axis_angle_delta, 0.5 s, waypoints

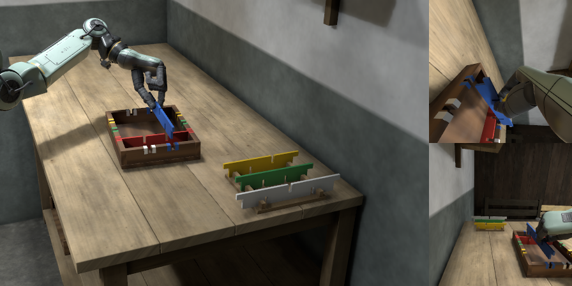R 574 170 100, 10 -64 -76, 99 -2 15, 0, tips 19 45 148, 22 65 150, 8 54 76, -14 52 67. Base. Camera 329 -1229 662, 26 86 -44, 96 -27 3

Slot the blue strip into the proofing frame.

position: 0.1 0.0 -2.3; rotation: -0.01 0.11 -0.99 0.6; thumb: 0.1 1.1 -0.3; index: 0.2 -1.1 -0.4; middle: 0.0 -0.1 0.0; ring: 0.0 0.0 0.0
base: 0.0 0.0 0.0
